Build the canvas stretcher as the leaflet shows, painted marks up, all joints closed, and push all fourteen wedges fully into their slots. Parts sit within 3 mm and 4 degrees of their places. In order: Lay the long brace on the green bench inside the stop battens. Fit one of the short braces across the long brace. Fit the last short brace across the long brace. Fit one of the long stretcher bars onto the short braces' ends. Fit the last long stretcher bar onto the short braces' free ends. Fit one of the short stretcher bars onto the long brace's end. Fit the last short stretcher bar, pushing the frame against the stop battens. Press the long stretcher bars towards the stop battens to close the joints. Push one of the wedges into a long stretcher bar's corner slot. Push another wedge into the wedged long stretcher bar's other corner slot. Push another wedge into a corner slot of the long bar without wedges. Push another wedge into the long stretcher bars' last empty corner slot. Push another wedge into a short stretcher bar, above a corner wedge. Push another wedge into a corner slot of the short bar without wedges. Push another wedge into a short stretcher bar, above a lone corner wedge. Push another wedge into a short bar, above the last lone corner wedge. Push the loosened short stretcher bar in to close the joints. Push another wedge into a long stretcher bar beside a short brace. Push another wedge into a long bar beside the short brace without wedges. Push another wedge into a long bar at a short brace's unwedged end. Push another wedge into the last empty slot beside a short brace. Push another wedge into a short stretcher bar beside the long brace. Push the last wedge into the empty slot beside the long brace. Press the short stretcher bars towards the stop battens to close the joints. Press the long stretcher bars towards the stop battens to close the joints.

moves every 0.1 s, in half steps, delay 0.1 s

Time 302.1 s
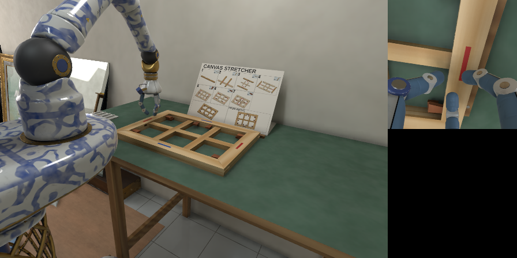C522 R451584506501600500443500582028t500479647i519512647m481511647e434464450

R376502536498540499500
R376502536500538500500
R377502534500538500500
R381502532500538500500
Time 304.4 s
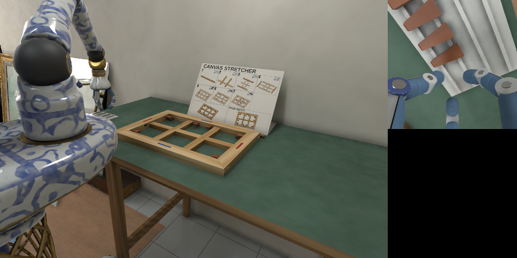C522 R391586521501600499504501600036t500479647i521513647m472516647e396474458

R468530488
R477534488
R487532495
R495524501
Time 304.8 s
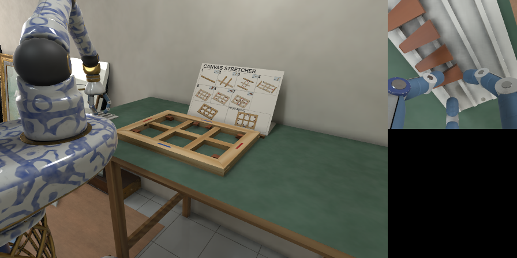C522 R386592518502600499504501600036t500479647i521513647m472516647e393476458

R500516504
R502512504
R501508503
hold
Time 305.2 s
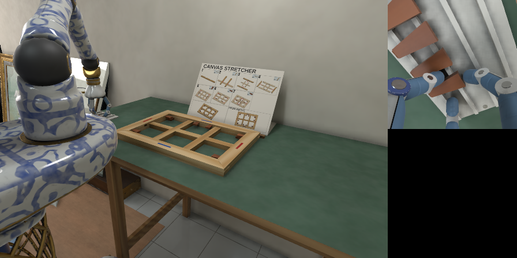C522 R386595518501600499504501600036t500479647i521513647m472516647e393478459

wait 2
Rt500504500i493496501m508495501
hold
Ri493495501m509495501
Ri491495499m509495499
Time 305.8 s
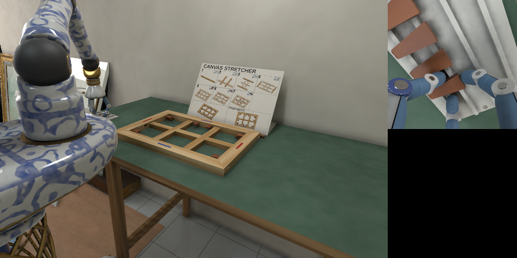C522 R386595518501600499504501600027t500482647i517510648m477513648e393478459

hold
Ri492496498m508496498
Ri491495496m510494496
Rt500503499i489494494m513492494
